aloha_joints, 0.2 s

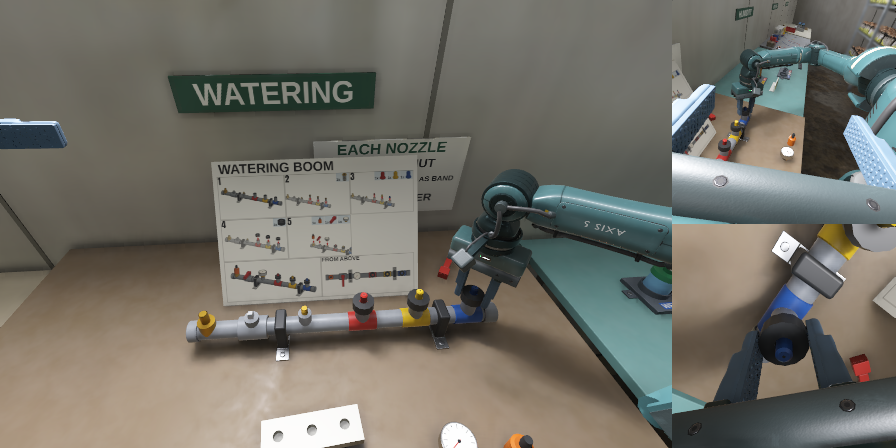R joints 64 73 -73 108 -99 86 -91, 408 -369 101, -1 0 -100, 82 58 -1, 37. L joints 43 28 5 116 -59 88 -23, 362 141 449, -8 -99 -7, -100 8 0, 110. Torso joints 456. Base. Camera 113 -25 548, 77 -22 -60, -28 -96 0
[0.743, 0.495, 0.093, 2.017, -1.037, 1.534, -0.397, 1.00, 1.125, 1.269, -1.274, 1.878, -1.731, 1.496, -1.592, 0.34, 0.456, 0.000, 0.000, 0.000]

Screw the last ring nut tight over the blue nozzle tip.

[0.743, 0.495, 0.094, 2.017, -1.036, 1.535, -0.397, 1.00, 1.102, 1.269, -1.249, 1.885, -1.739, 1.496, -1.082, 0.29, 0.456, 0.000, 0.000, 0.000]
